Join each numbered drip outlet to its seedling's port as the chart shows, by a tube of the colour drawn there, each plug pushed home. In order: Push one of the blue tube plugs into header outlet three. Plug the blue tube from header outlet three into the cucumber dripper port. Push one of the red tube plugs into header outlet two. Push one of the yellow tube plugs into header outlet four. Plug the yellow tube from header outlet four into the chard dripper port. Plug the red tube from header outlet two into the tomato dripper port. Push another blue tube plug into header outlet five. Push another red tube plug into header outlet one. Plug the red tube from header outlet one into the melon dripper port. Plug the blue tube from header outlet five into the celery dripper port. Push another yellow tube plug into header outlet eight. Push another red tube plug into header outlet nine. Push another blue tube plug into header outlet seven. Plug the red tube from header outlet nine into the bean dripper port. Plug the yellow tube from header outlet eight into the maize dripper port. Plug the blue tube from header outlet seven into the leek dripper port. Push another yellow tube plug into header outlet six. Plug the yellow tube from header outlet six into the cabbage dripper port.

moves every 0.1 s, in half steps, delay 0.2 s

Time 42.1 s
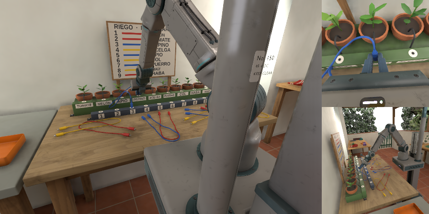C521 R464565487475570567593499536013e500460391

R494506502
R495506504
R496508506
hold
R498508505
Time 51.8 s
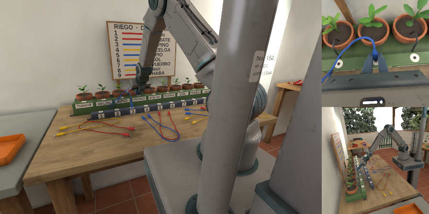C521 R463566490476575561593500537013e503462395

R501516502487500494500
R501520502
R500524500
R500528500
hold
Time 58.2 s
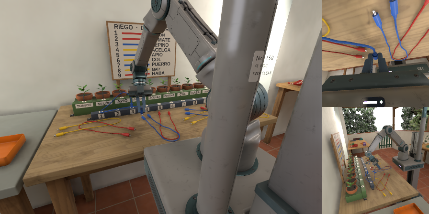C521 R474567431509590457598500521012e506459395

R478428617560492515500
R478444617558490515500
R480470616559490517500
R480498616559492517500
R478516615560492519500
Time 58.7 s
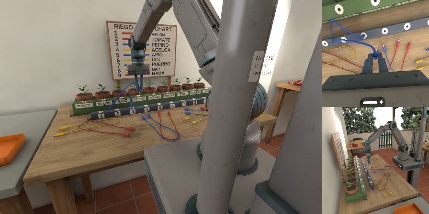C521 R469549458499600503596500528012e510452388

R479536603558490520500
R486556581558490520500
R491556551551492518500
R496544521538494515500
R500526504523496510500
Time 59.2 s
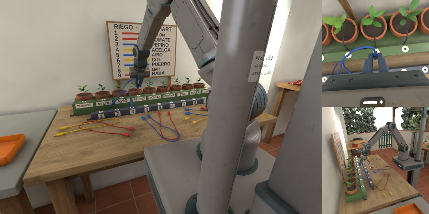C521 R464556486479581555593499536013e506456391

R502514499
hold
hold
hold
R501510497
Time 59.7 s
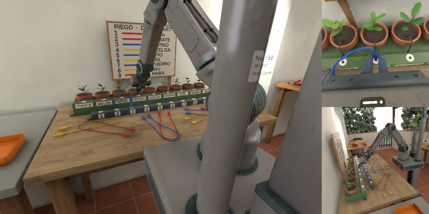C521 R464561488474571565592499538012e503458391

R502518495
R501520497500498500500
R502516499
R502510499
hold
hold
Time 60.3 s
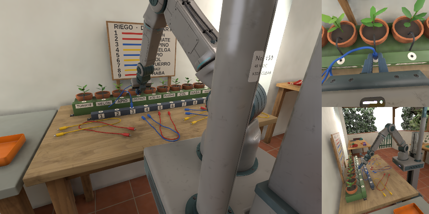C521 R464564488473571565592500539012e503459392

R500514500
R500520500
R501526502
R499528503
R499526503
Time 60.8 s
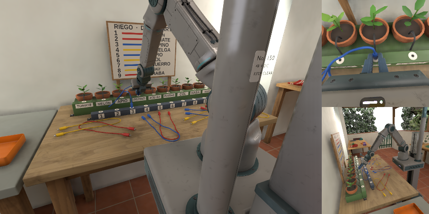C521 R464565488473570566592500539012e502460393

hold
hold
R500512500
R500504500
hold
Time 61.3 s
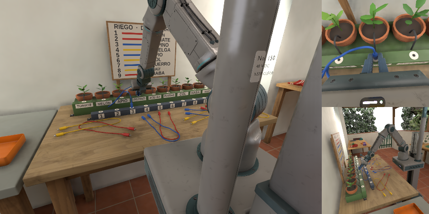C521 R464566488473570566592499539013e501461393

hold
R500504500497500499512
hold
R500502500500500500500
hold
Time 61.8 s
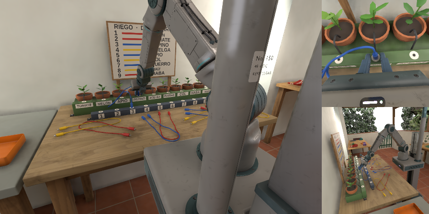C521 R464567488473572565592499539025e502461393

R502498499
R504488494
R506474483498498501500
R507454463492494497500
R507442448482488492500
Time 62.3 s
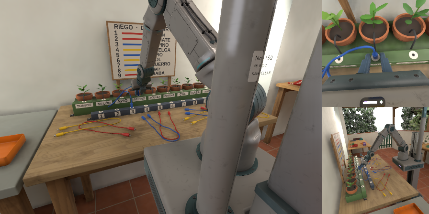C521 R464565487473571565592499539025e502460393

R501442428468480485500
R495452418459474478500e568464487
R485470420454470471500e536486498
R473488423452468468500e506506515
R473498429453468465500
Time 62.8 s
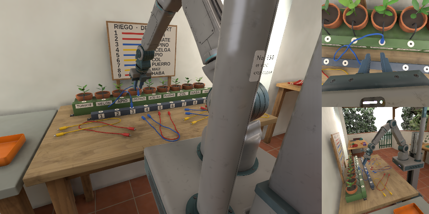C521 R464552470475587542585500553025e517449387

R473500429455468464500
R473502429458468461500
R471504430461468457500
R471508430463470457500
R473516429465470456500
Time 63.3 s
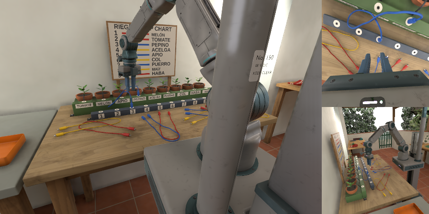C521 R457551450504600497564500577025e510456393

R473536429468470453500
R475556433472468451500
R477570444475468450500
R486568460478470451500
R493554477484478461500
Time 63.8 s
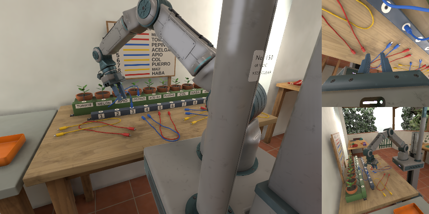C521 R450562432548585479540500592025e488476398

R498534490491484473500
R501514497497492486500
hold
R501500502
R501500502500500500500
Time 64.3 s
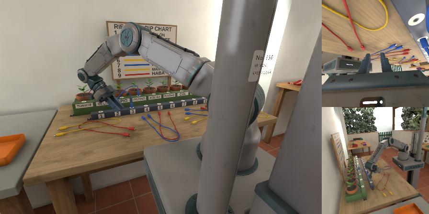C521 R449570429567571480528501596025e477491398

hold
R500500500
R503500497
R513502484
R523504471
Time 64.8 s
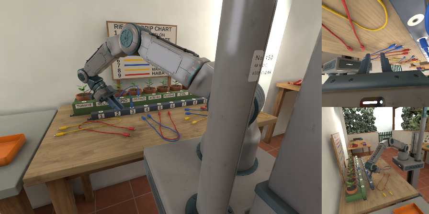C521 R449570429568571480528501596025e477492398

R532502461
R537504457
R538516455
R538528455498502501500
R536542455
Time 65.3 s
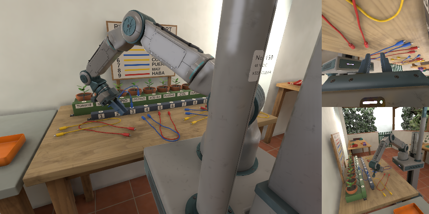C521 R457572420567571480528500596025e481481395

R534548460
R523552471
R513548484
R504536494
R502522499
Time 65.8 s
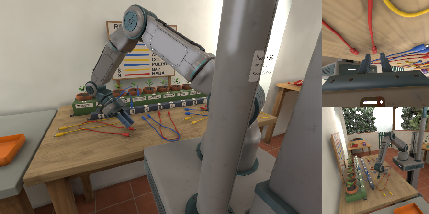C521 R464583411567571479529501596025e482480394

R500510500
hold
hold
R500504500
R500502500501500502475
R500500500
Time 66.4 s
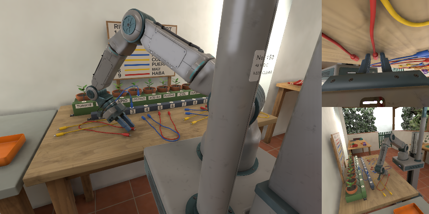C521 R465586411568571479529501596024e480483395

R501500497498500501500
hold
R500498500
R499486503501500502500
R496470506502502506500
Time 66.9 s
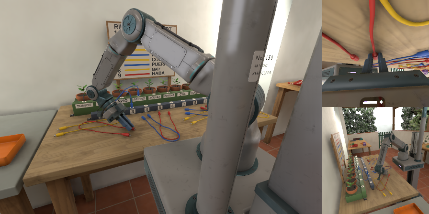C521 R465586411567571478529501596013e480482395

R490446517508508519500
R480428532512516534500
R469416547518522544500
R461418559523524551500
R457426565526526554500
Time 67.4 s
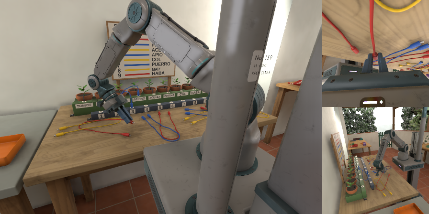C521 R462576414556580479535501594013e488472394

R457436565528526553500
R457460565532526552500
R457484565534526551500
R458496567537526548500
R458500567538526547500
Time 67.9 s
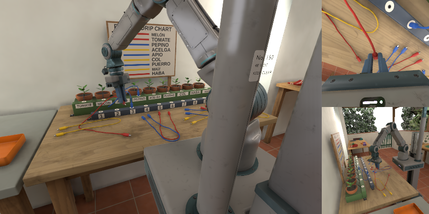C521 R450559432505600496557500582013e507454388

R457512565542526545500
R460526561543526543500
R468542550544524538500
R475552534542522535500
R483546518535518529500
